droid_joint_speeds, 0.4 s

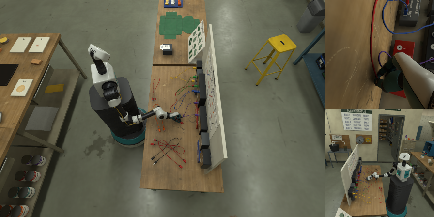R joints 5 21 99 3 -44 -43, 533 -412 13, 43 -64 -64, 83 57 -1, 0, tips 15 39 125, 16 55 126, 6 44 72, -10 40 64, -21 39 57. Torso joints 324. Base. Camera 251 -1034 1562, 10 46 -88, 96 -29 -5

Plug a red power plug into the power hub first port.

[0.00, 0.00, 0.00, 0.00, 0.00, 0.00, 1.00, -0.004, -0.008, 0.006, -0.004, 0.010, 0.007, 0.000, 0.000, -0.011, 0.000, 0.000, -0.010, 0.001, 0.000, -0.004, 0.000, 0.000, 0.000, 0.000]
